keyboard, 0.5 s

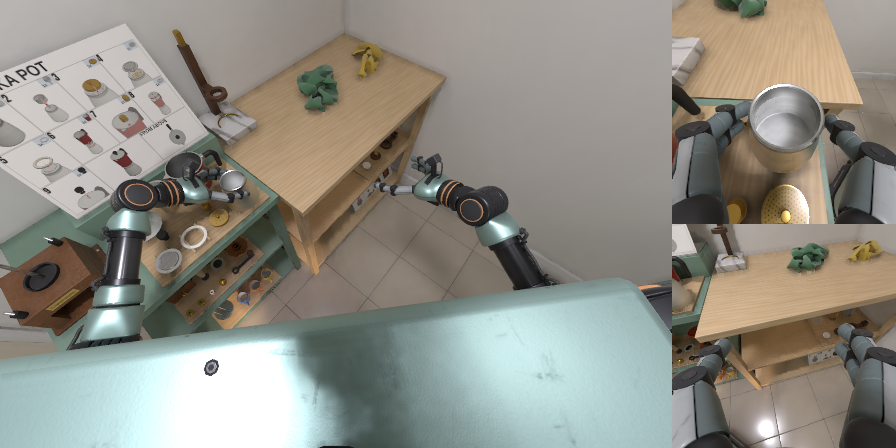R 170 517 428, -52 45 72, 81 0 59, 118, tips 0 -68 145, 12 67 147, -12 67 147. L -300 561 429, 54 58 62, 75 0 -66, 84, tips 0 54 146, 12 -42 147, -12 -54 147. Base. Camera 1430, 0 88 47, 100 0 0

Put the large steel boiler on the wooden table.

R> x1 L> r6 x28 thumb 0 -32 -6 index 0 26 -5 middle 0 26 -3
